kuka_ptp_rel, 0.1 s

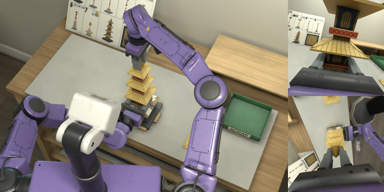R joints 118 17 73 67 80 113 124, 575 -77 333, 0 0 -100, -91 42 0, 25. L joints 82 7 52 90 -50 83 107, 583 -80 117, 92 -40 0, -40 -92 0, 57. Torso joints 770. Camera -339 -170 1448, 57 5 -82, 6 -100 -2

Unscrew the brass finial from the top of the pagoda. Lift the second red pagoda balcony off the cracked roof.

R: PTP_REL {A1 0.20, A2 -0.08, A3 -0.35, A4 -0.05, A5 0.45, A6 -0.19, A7 -11.95}
R: GRIP(0.0)
L: GRIP(47.7)
